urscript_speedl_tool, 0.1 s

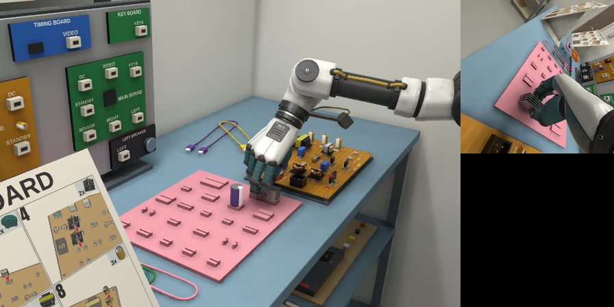R 86 451 876, -18 98 11, -54 0 -84, 17, tips 15 31 124, 23 63 125, 6 63 125, -10 40 64, -21 39 57. Base. Camera 489, 1 40 92, 100 -3 0

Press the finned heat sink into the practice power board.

speedl(in_tool([0.003, 0.000, -0.005, 0.00, 0.00, 0.00]), a=5)
rq_move(250)
set_thumb([0.000, 0.000, 0.000])
set_index([-0.003, -0.013, 0.004])
set_middle([0.000, 0.000, 0.000])
set_ring([0.000, 0.000, -0.013])
set_little([0.000, 0.000, 0.000])
set_base([0.000, 0.000, 0.00])
